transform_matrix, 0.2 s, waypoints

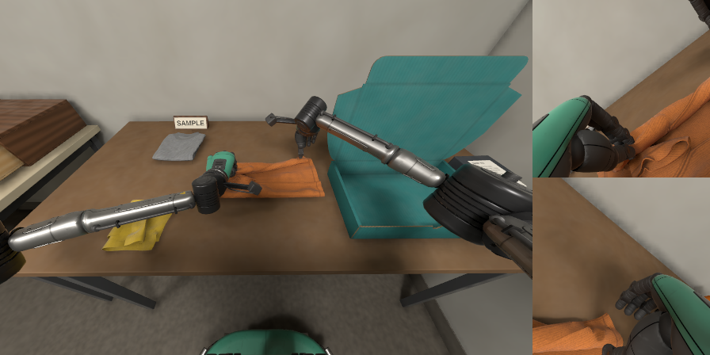R 689 -128 62, 4 -9 -99, 99 -16 5, 47, tips 15 16 124, 21 78 126, 4 78 126, -13 78 122, -27 80 110. L 593 112 45, 53 1 -85, -85 0 -53, 0, tips 18 -40 126, 23 -53 127, 9 -51 127, -13 -47 122, -28 -49 109. Base. Head 0 35. Camera 164 0 451, 70 0 -71, 0 -100 0
right matrix: 0.160 0.986 0.039 0.689 0.983 -0.156 -0.092 -0.128 -0.085 0.053 -0.995 0.062; gripper: 0.047; thumb: 0.015 0.016 0.124; index: 0.021 0.078 0.126; middle: 0.004 0.078 0.126; ring: -0.013 0.078 0.122; little: -0.027 0.080 0.110
left matrix: 0.001 -0.849 0.528 0.593 -1.000 0.002 0.006 0.112 -0.006 -0.528 -0.849 0.045; gripper: 0.000; thumb: 0.018 -0.040 0.126; index: 0.023 -0.053 0.127; middle: 0.009 -0.051 0.127; ring: -0.013 -0.047 0.122; little: -0.028 -0.049 0.109
base: 0.000 0.000 0.000
head: -0.001 0.619

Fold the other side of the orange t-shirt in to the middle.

right matrix: 0.156 0.988 -0.005 0.696 0.984 -0.156 -0.084 -0.128 -0.083 0.008 -0.996 0.061; index: 0.021 0.077 0.126
left matrix: 0.000 -0.852 0.523 0.592 -1.000 0.003 0.005 0.112 -0.006 -0.523 -0.852 0.045; thumb: 0.019 -0.075 0.108; index: 0.019 -0.033 0.117; middle: 0.005 -0.039 0.120; little: -0.028 -0.050 0.109
